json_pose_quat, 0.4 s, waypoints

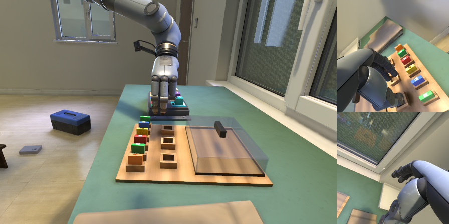R 505 21 1368, 0 0 -100, 100 0 0, 96, tips 17 -13 122, 29 106 124, 6 107 125, -18 107 121. L 391 257 878, 1 -6 -100, -18 98 -6, 36, tips 17 -20 123, 26 -73 125, 6 -73 124, -13 -40 66. Camera 476 -239 1054, -11 93 -36, 99 13 5
{"right": {"position": [0.505, 0.021, 1.368], "rotation": [0.000, 0.707, 0.707, 0.000], "gripper": 0.096, "thumb": [0.017, -0.013, 0.122], "index": [0.029, 0.106, 0.124], "middle": [0.006, 0.107, 0.125], "ring": [-0.018, 0.107, 0.121]}, "left": {"position": [0.391, 0.257, 0.878], "rotation": [0.000, -0.089, 0.996, -0.028], "gripper": 0.036, "thumb": [0.017, -0.020, 0.123], "index": [0.026, -0.073, 0.125], "middle": [0.006, -0.073, 0.124], "ring": [-0.013, -0.040, 0.066]}}

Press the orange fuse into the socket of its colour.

{"left": {"position": [0.375, 0.099, 0.870], "rotation": [0.004, -0.080, 0.996, -0.047], "index": [0.026, -0.073, 0.124], "middle": [0.006, -0.073, 0.125], "ring": [-0.013, -0.041, 0.066]}}
